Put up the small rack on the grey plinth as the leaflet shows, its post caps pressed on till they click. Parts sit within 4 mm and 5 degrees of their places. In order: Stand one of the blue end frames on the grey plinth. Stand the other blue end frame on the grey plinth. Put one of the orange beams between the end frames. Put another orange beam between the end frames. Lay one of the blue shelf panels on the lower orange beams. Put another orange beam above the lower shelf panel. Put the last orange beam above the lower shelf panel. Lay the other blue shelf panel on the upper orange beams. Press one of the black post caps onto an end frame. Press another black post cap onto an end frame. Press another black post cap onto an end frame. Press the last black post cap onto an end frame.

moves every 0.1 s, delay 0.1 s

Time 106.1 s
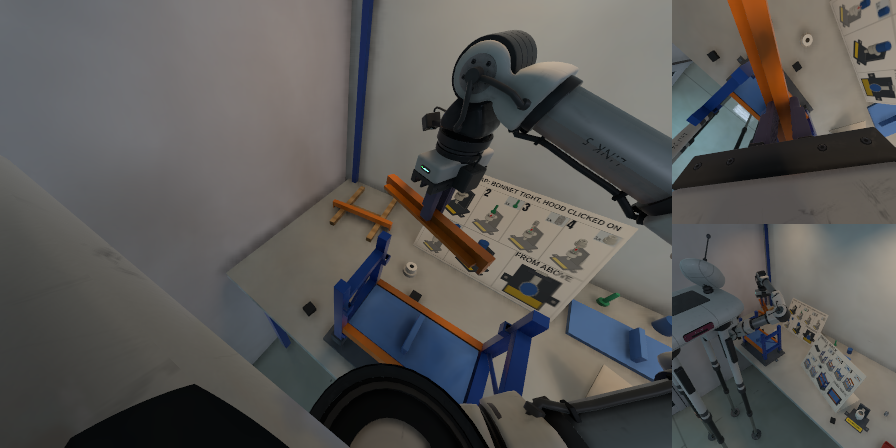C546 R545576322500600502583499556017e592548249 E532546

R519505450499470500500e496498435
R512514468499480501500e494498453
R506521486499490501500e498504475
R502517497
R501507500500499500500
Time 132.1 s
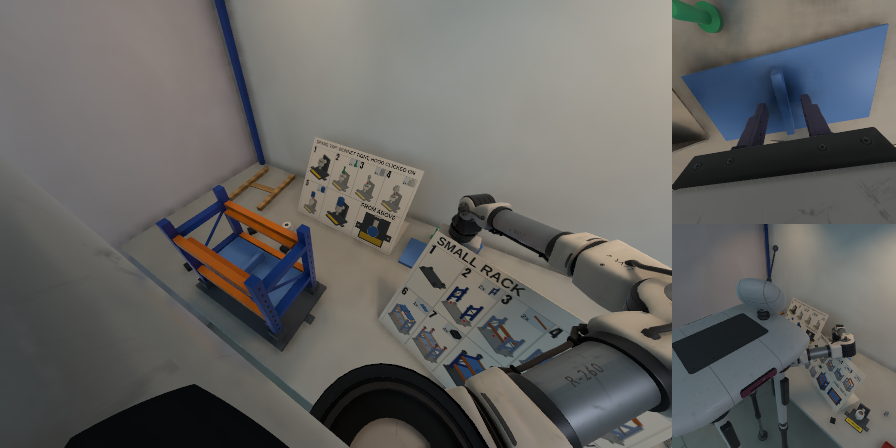C546 R585656357500600501584500446045e592566272 E532546

hold
R500500500
R500500500500500500460
R500500500500500500460
R500500500500500500460
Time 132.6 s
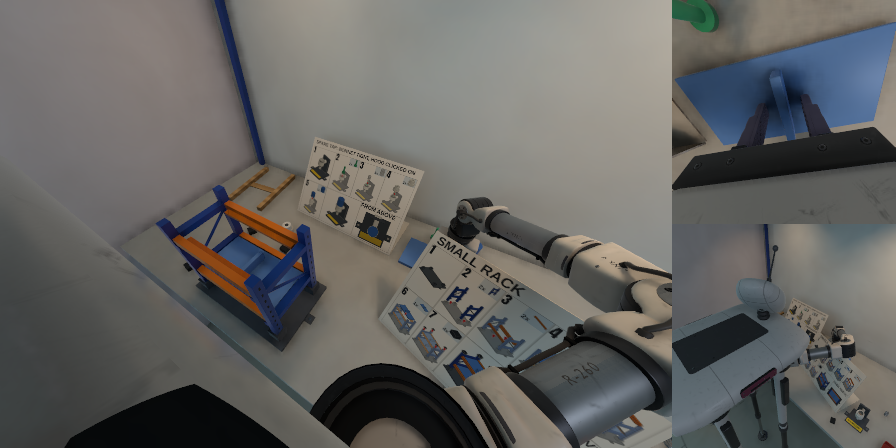C546 R585657357500600500584500446045e592566272 E532546

hold
R500500500500500500460
R500500500500500500471
hold
hold
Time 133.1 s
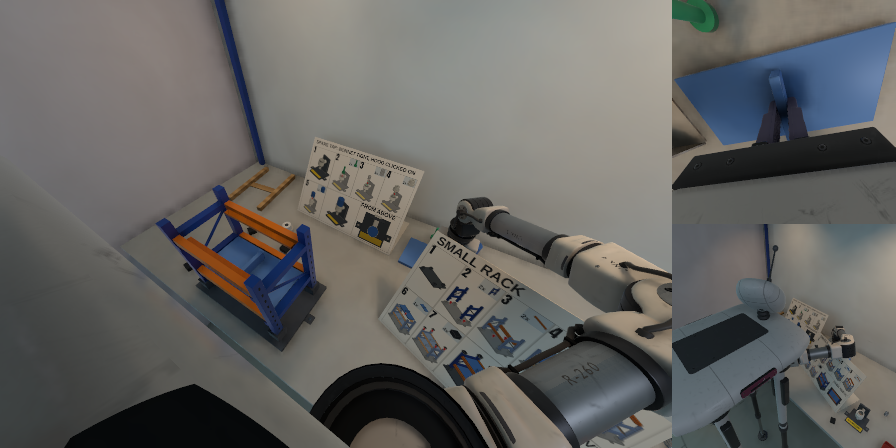C546 R585657357500600501584500446012e592566272 E532546

hold
hold
R500484500
R500467499
R500452499501499501500
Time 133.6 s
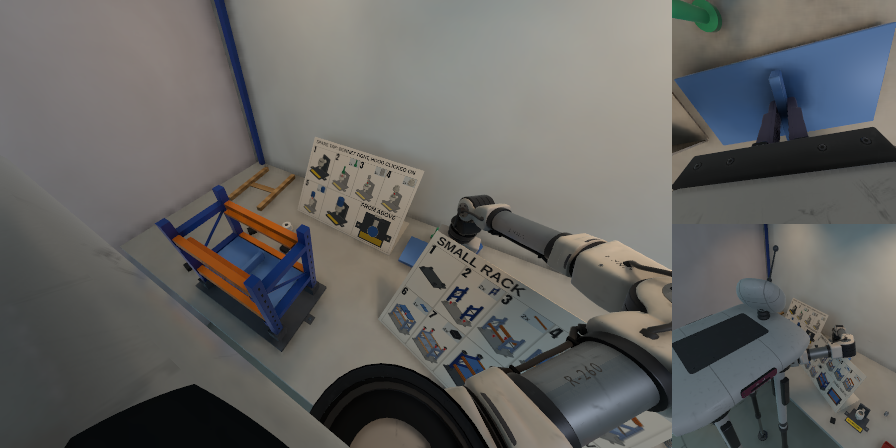C546 R585651357500600501584500446011e592562270 E532546

R499445498503498502500
R499438497505498504500
R498434496506497505500
R495433496506496505500e501490476
R492433496506496504500e502496479
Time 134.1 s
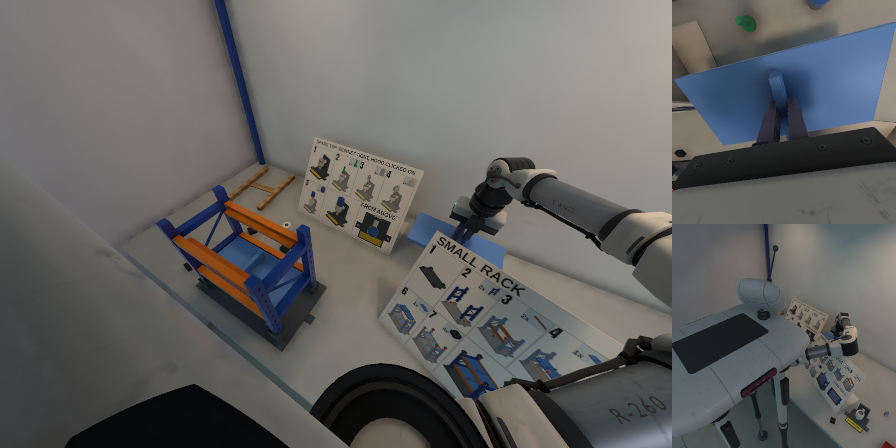C546 R584619356494599509586510451011e592551260 E532546

R489434496506497504500e503501484
R485434496506497504500e499493488
R480436497506496504500e498492492
R475437498506496504500e498494497
R469441498506497504500e497492499
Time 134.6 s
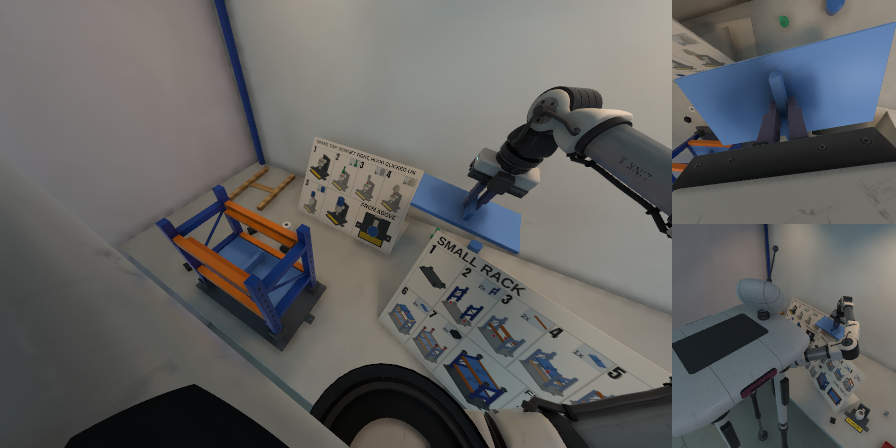C546 R575585353486597519588521458011e592548253 E532546

R462446498505497504500e495488502
R454451498505497503500e496493509
R448457499505498503500e496493512
R443467500504498502500e495493516
R438474500503498502500e494495523
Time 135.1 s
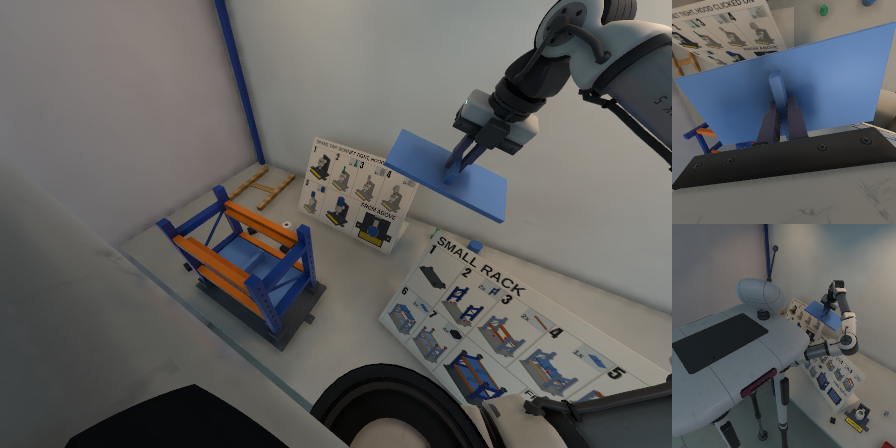C546 R554563352480594526588529463011e590545256 E532546

R434484501e493498529
R434491502e491499534
R434497502e489499537
R434500501e486500540
R433503500500500500500e482498542
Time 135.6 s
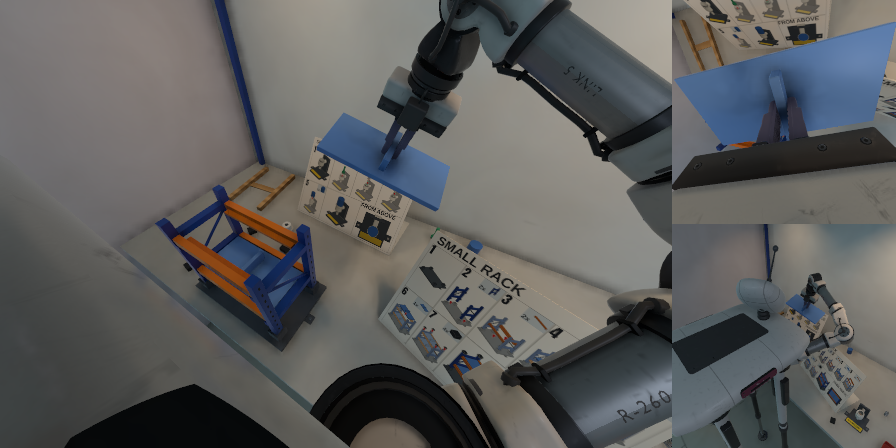C546 R516557352478594528589531465011e584542275 E532546

R433504499499500500500e477497544
R434505498498500499500e472496545
R435507497498501499500e467498547
R435509495497501498500e461501550
R435510493496502498500e457498546
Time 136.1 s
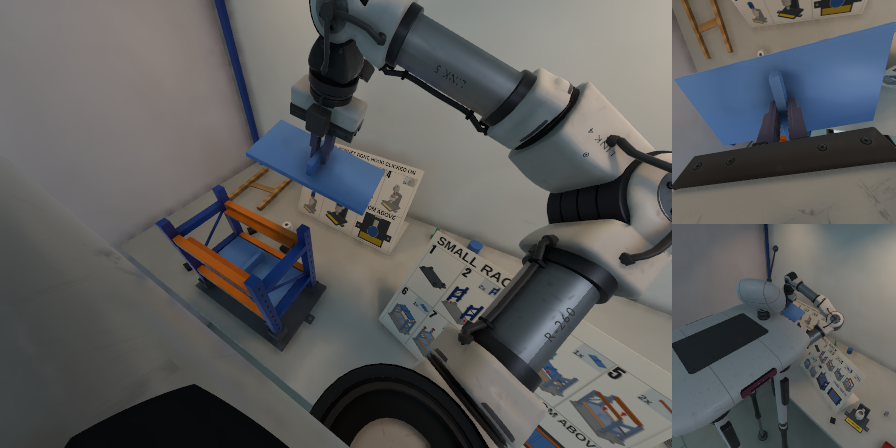C546 R482560351481595524589527463011e568541299 E532546

R436512490494502497500e452495541
R437515487493503496500e447498539
R440519482491504494500e444497534
R444522478489505493500e444493526
R454525477489505492500e450494519
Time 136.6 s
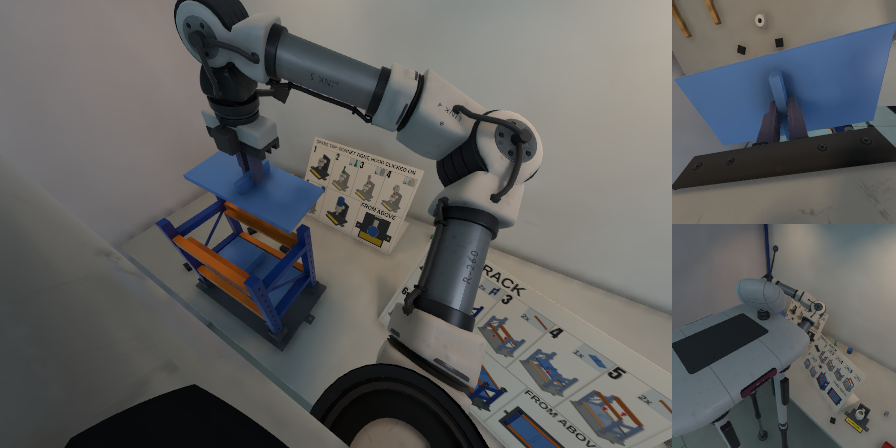C546 R450570342492599511588512454011e540539318 E532546

R465528478490505493500
R479529485493503496500
R489526492496502498500
R497516497
hold
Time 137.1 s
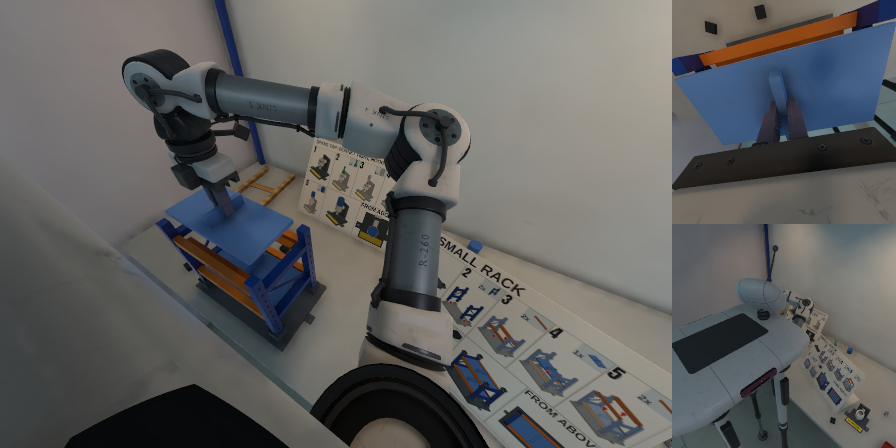C546 R439583335500600500586500448011e528540323 E532546

hold
hold
hold
R500504500
R499509501
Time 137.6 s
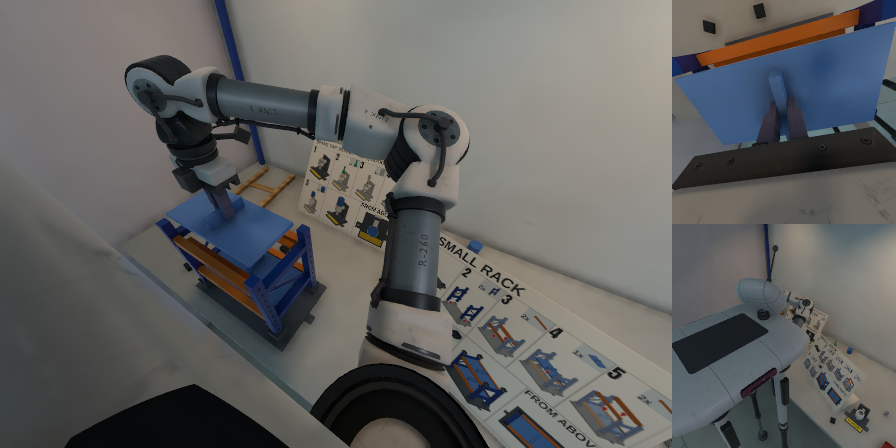C546 R439584335499600500586500448011e528541323 E532546

R500515501
R500519500
R500521500
R500522500
R500519500
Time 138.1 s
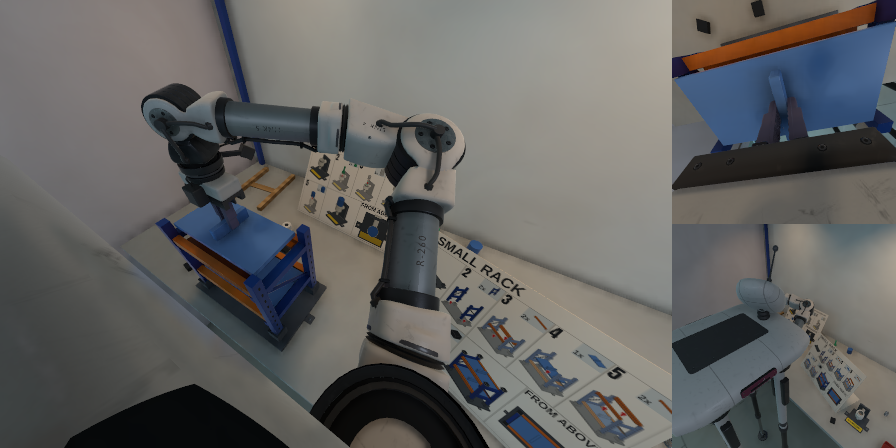C546 R439593336500600500586500448011e529544324 E532546

R500516500
R500514500
R500513500e502511504
R501508500e502509503
Re502502500
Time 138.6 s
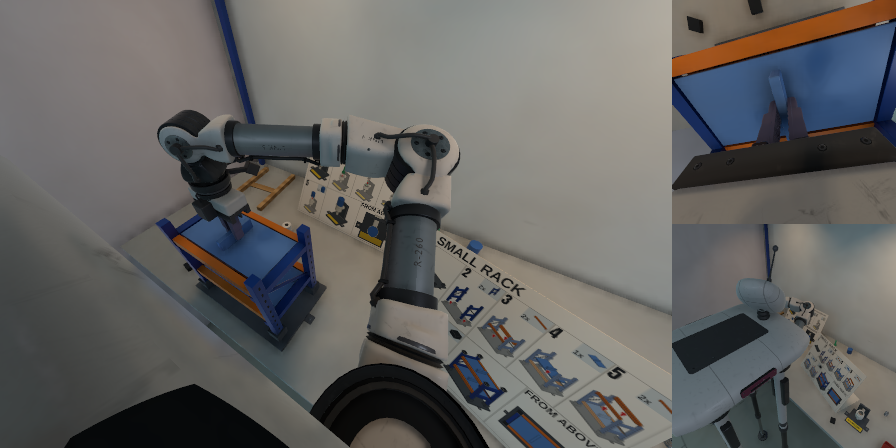C546 R439601336499600500586501448011e530549326 E532546

R500501499500500500500
hold
hold
hold
R500502500500500500523
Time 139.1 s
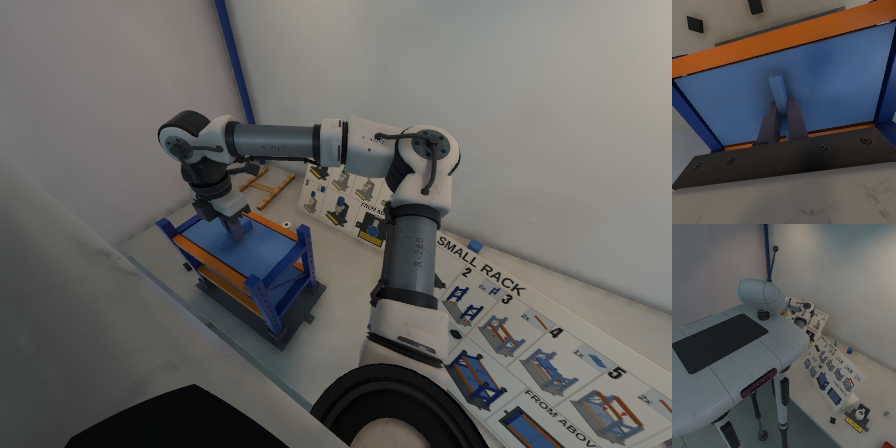C546 R439601336499600500586501448011e530548326 E532546

hold
hold
hold
hold
hold
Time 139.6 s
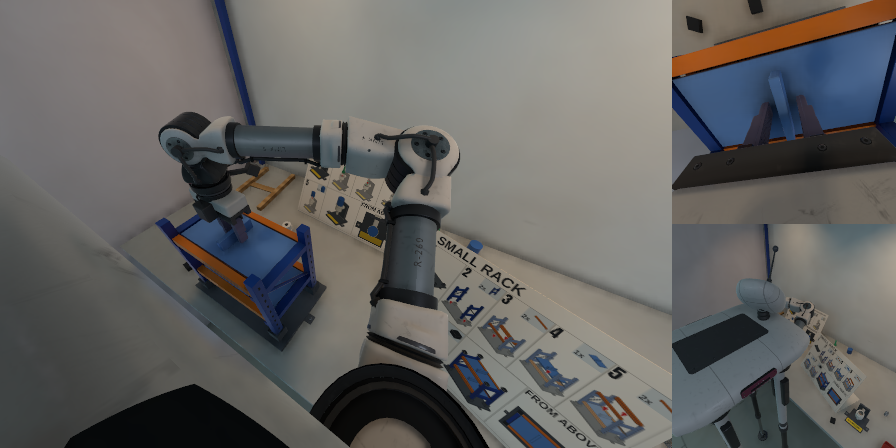C546 R439601336499600500586501449034e530548326 E532546

hold
hold
R500485500
R500471501500498500523
R500467506500491500500
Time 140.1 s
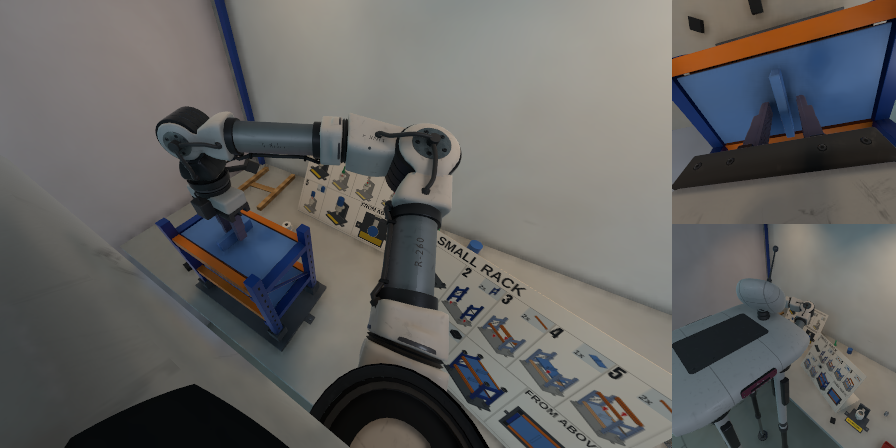C546 R439595336499600500586501449034e529546325 E532546

R499474512499482499500
R497486518497473499500
R497497522496467499500
R498503524496464499500
R500504524496464500500
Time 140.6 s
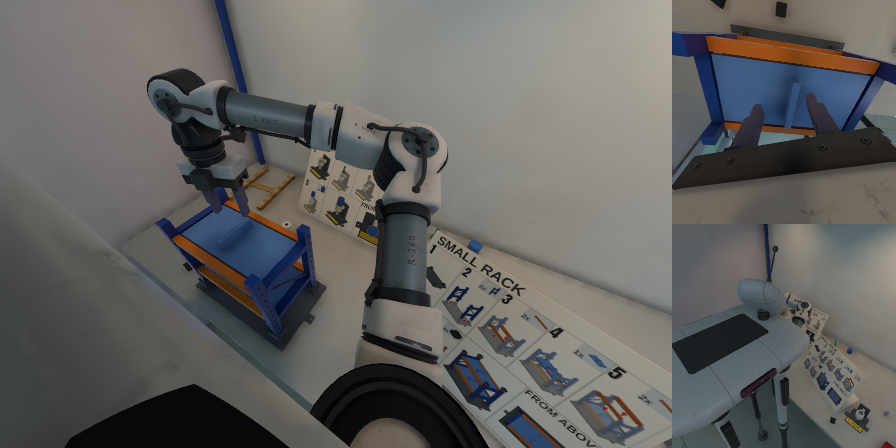C546 R438589344501600496599498489057e525547327 E532546

R501504524495464501500
R502504525494464502500e490506504
R503504525493464503500e491505503
R505504525493465505500e492502502
R508505526492465506500e492503502
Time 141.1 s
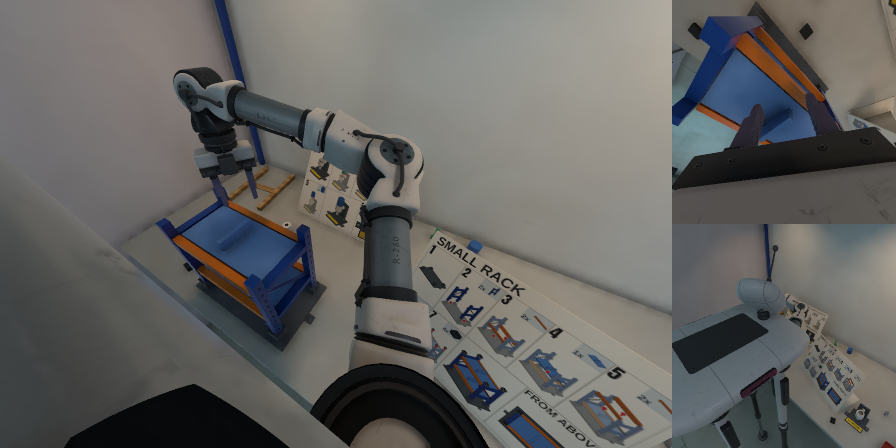C546 R439591357504599487586504551057e519553330 E532546

R510504527490465507500e488501502
R512505527489466509500e488502502
R513507526489467511500e488502502
R514512524490468514500e493510503
R513518521491469516500e495513504
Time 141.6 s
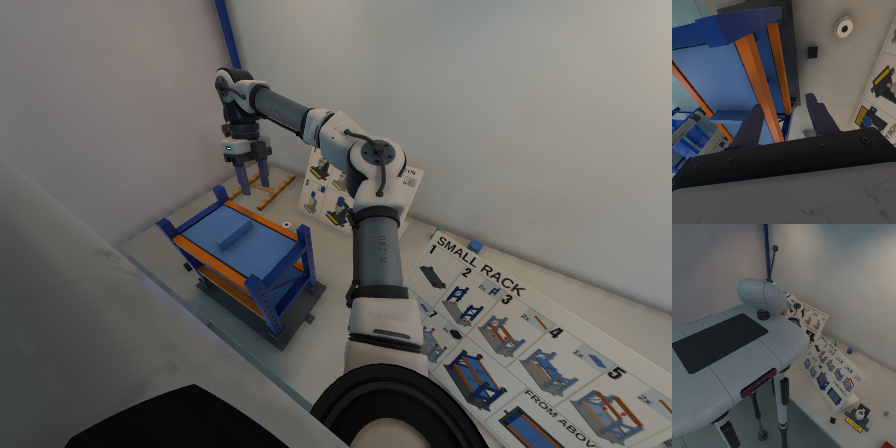C546 R445595372500595468533530589057e513556332 E532546

R513526517492470518500e499518505
R512532515494470520500e503519504
R511538512495471522500e505523505
R510541510496472523500e507530504
R509545508498473524500
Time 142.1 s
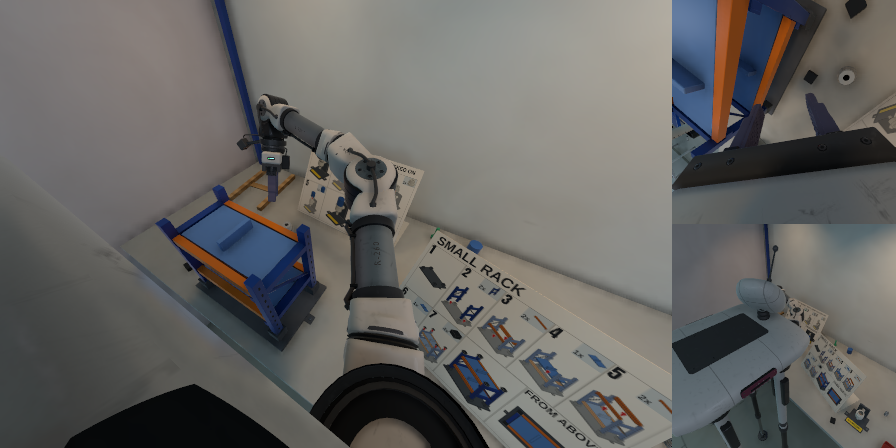C546 R451610378489589455477541588057e513564333 E532546

R509548506500473525500
R509550505502474526500
R508553503503475526500
R506553501504478525500
R503551498505481523500
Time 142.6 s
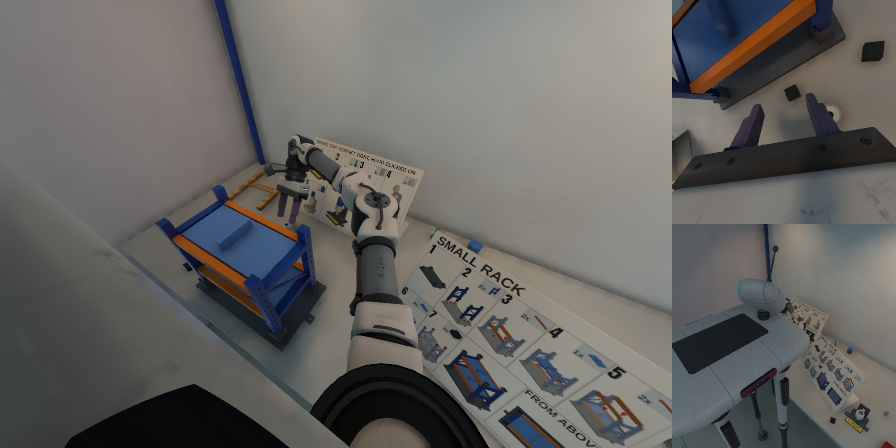C546 R455639381472580447423514562057e518588334 E532546

R500541494504487515500
R496529491502494508500
R495515493501498503500
hold
hold
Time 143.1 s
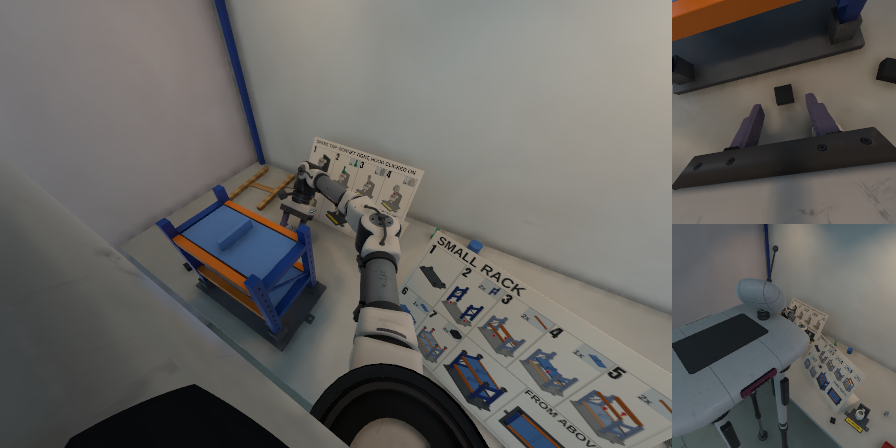C546 R454652378466577446415500553057e521597333 E532546

hold
R497510493499500500500
R493519487499501500500
R491523485
R492518488
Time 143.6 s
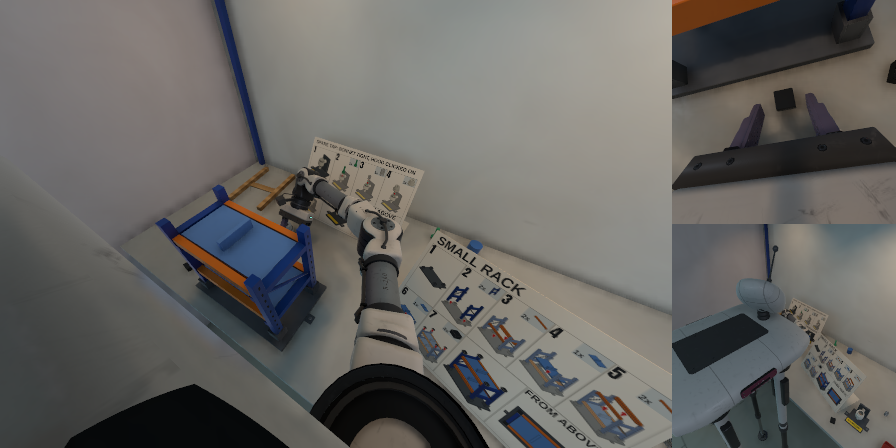C546 R452658374466576445415500553057e523601331 E532546

R495511492
hold
hold
R500500500500500501460
R500500500500500501460
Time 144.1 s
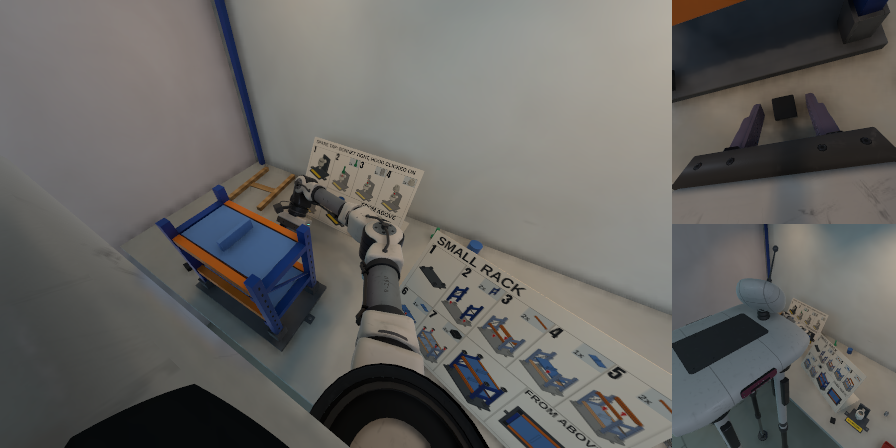C546 R451661372465576445415500553057e523603331 E532546

R500500500500500500460
R500500500500500500460
R500500500500500500462
hold
hold
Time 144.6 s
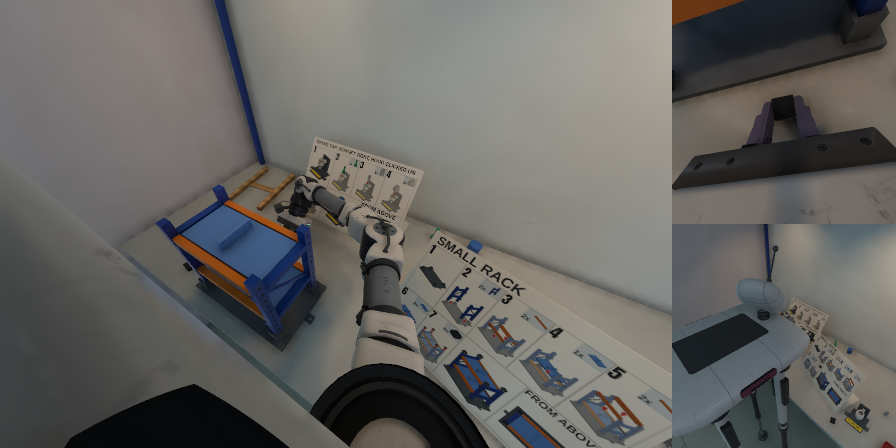C546 R451661372465576445416500553028e524603331 E532546

hold
hold
hold
R500484500
R500467500
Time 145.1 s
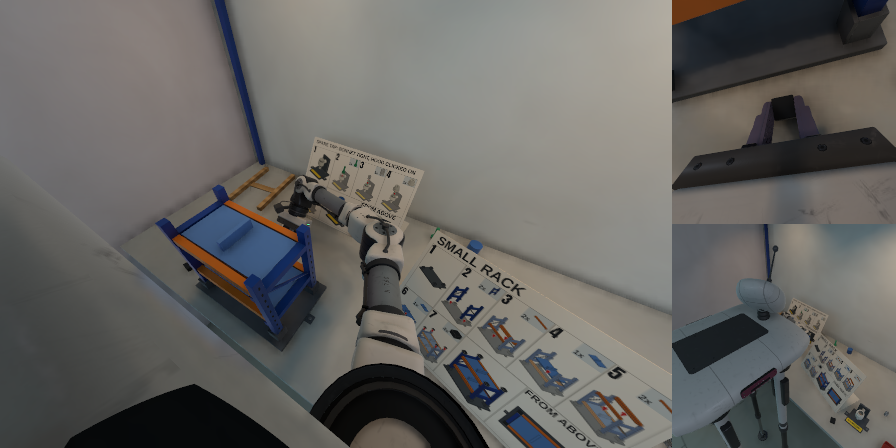C546 R451660372465576445415500553028e524603331 E532546

R501451500
R501444498500501499500
R502438498500502499500
R502435497500503499500e510466502
R503434495500503499500
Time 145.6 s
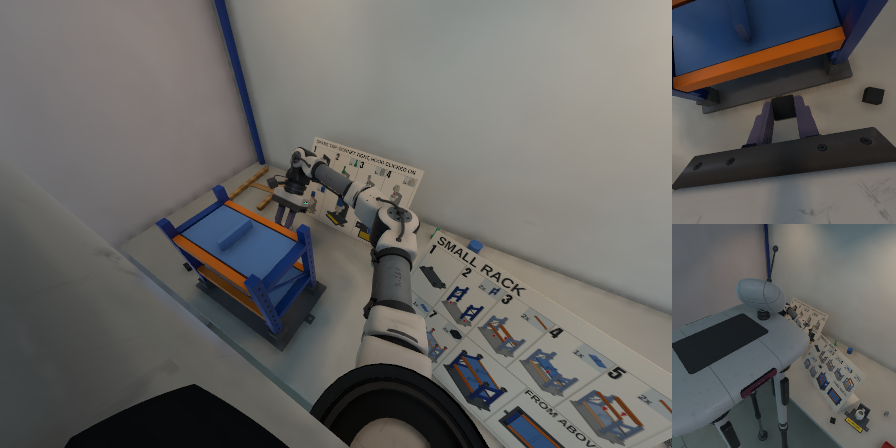C546 R451629371465577447417500556028e530588332 E532546

R505434493501505499500
R507436490501506498500
R509436487501508497500
R511438482501511497500
R515443476502515497500
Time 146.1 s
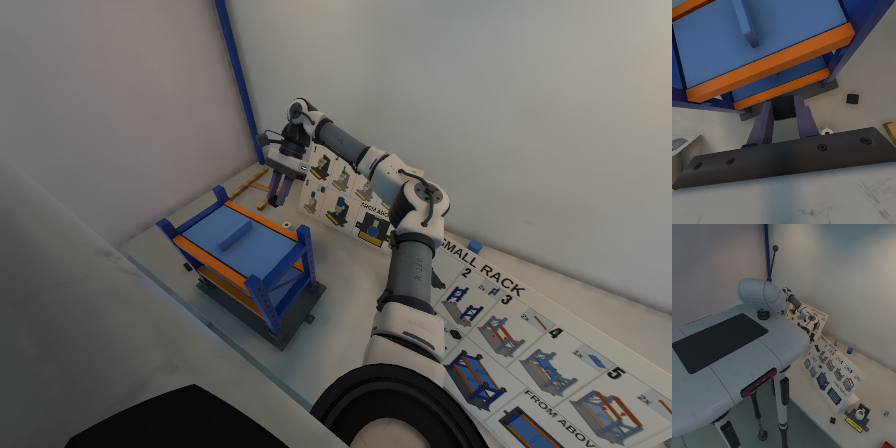C546 R455596366461580454425502566028e540571329 E532546

R521454467503520496500e549470471
R526467459503525495500e558470460
R530483453503530496500
R531494452503534498500
R528500458502537500500
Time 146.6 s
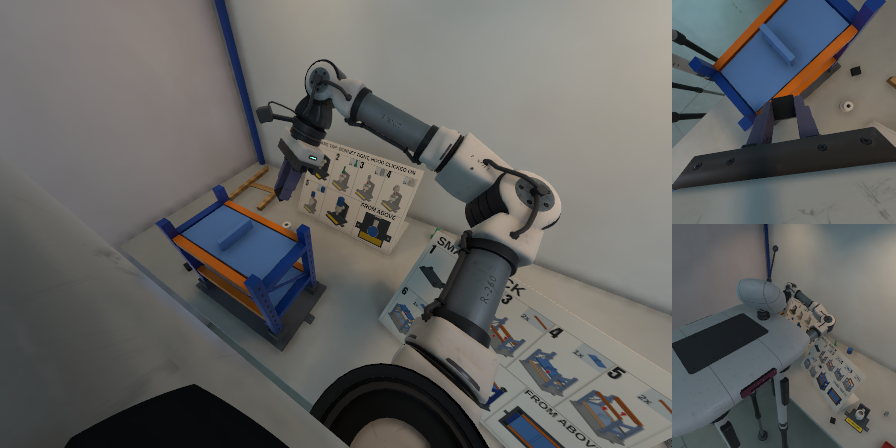C546 R469581345451585481464500593028e569557306 E532546

R523501466502538502500
R517500477501538504500
R512500487501537506500
R507502495501534508500
R504506499501530508500e510488462
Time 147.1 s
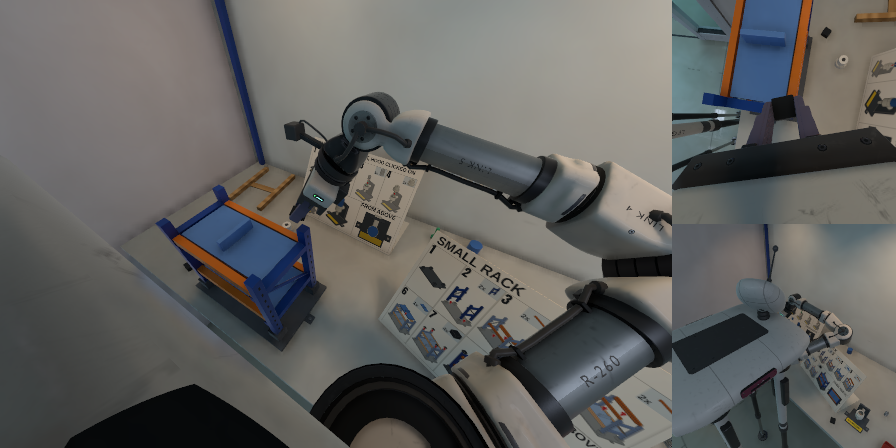C546 R477581334444581519530498595028e586548275 E532546

R502512501501522507500e508501478
R501517501501514505500e506506488
R500513501500507503500
R500505500500503501500
hold
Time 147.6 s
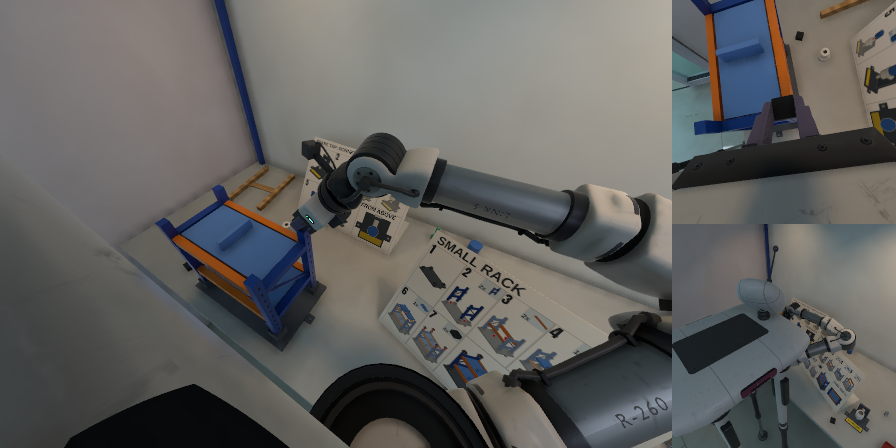C546 R478586334444576533552501586028e589548268 E532546

hold
hold
R500501501498500500500
R500503501496499499500
R500503501495499498500
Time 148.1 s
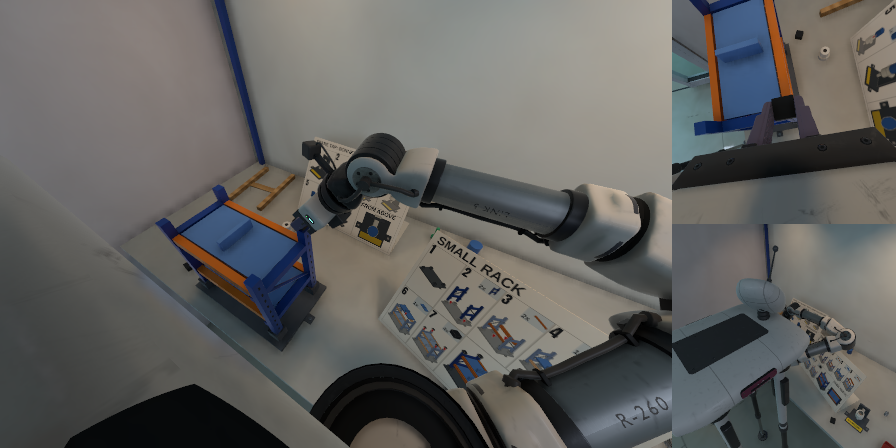C546 R478587335445577531552503586028e588548270 E532546

R500503502495500498500
R500503501495500498500
R500503501495500499500
R500504501496500499500
R500505500497500499500
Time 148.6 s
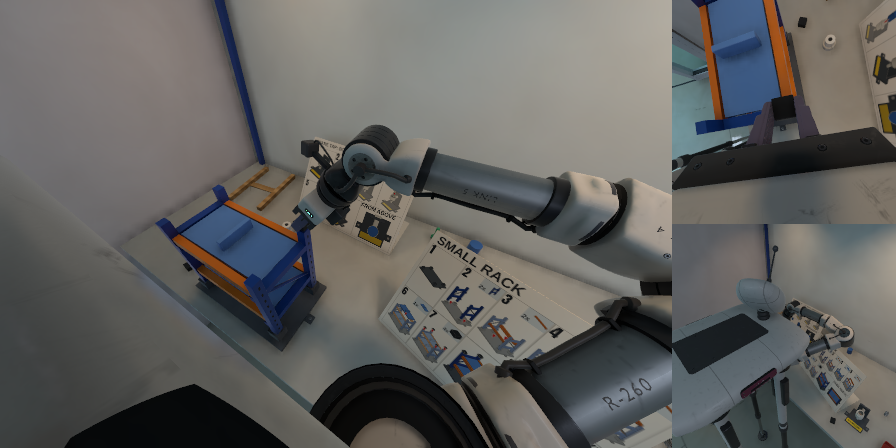C546 R478588335447581524551508585028e587547273 E532546

R501504498
R501502496
R501502496504500501500
R501504498507500502500
R500506499508500502500
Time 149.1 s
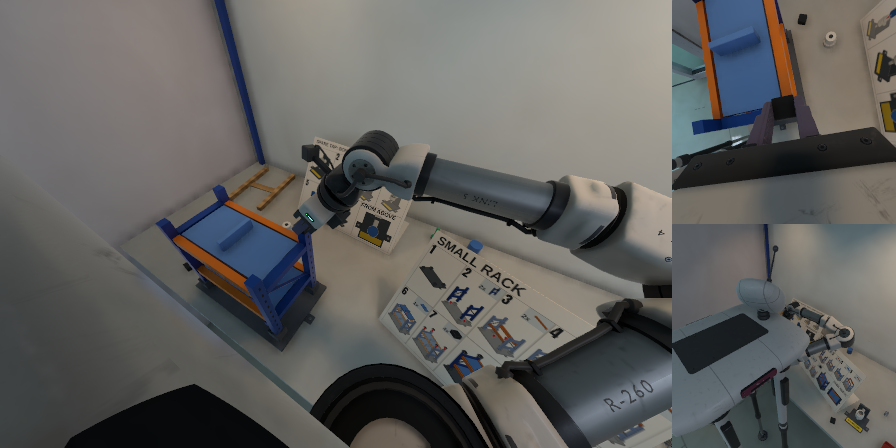C546 R478590334447580526552506585028e587547272 E532546

R499508501507500502500
R499511501504500501500
R500512501502500500500
R501510500
R501509500
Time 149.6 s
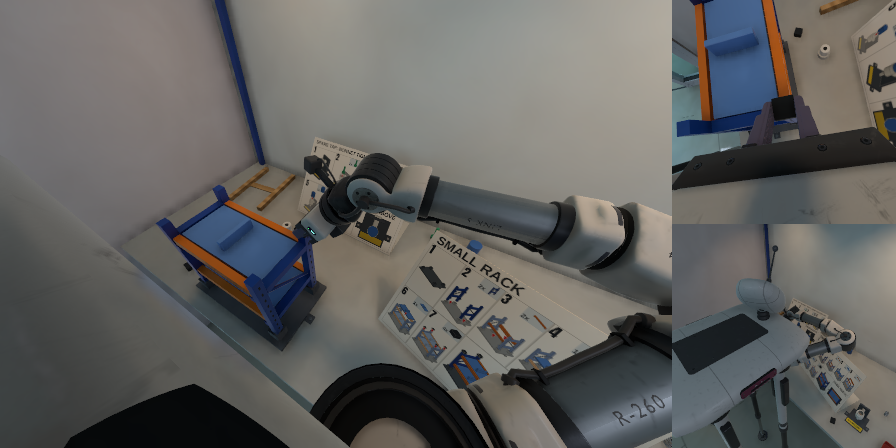C546 R478593335444576534552499586028e589550269 E532546

R500504500499500499500
R500498500
R500497501
hold
hold
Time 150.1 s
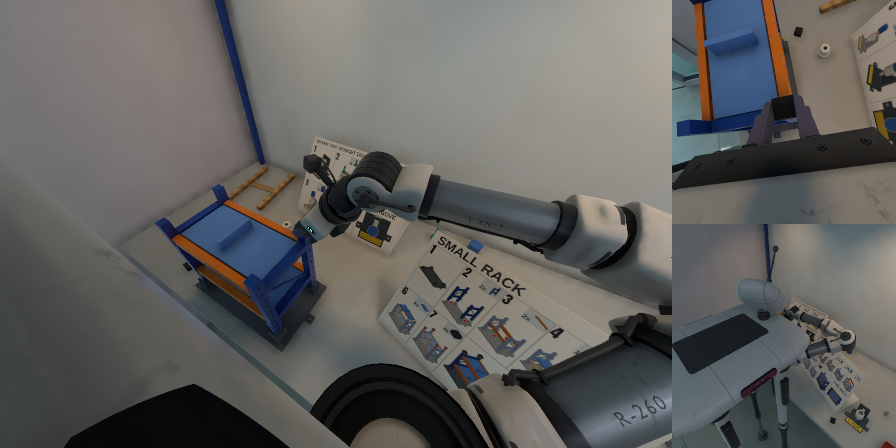C546 R478592335445576534552500586028e589549268 E532546

hold
R501497500500500500518
hold
hold
hold
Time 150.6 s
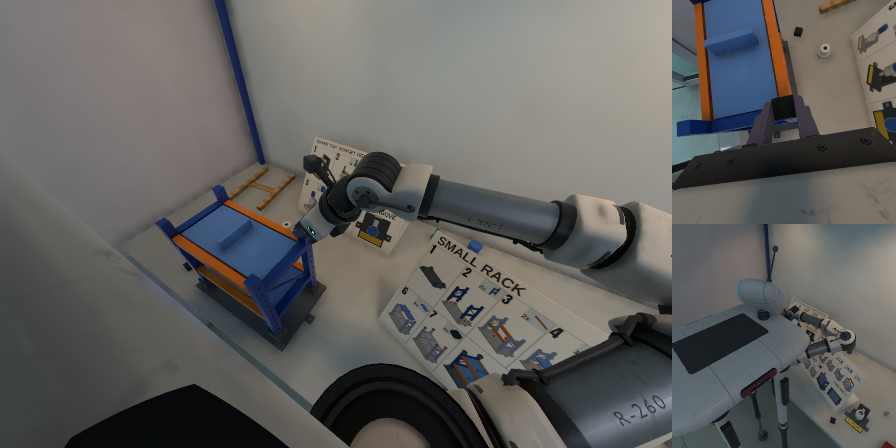C546 R478592335445576534552499586029e589549268 E532546

hold
hold
hold
hold
R504489496
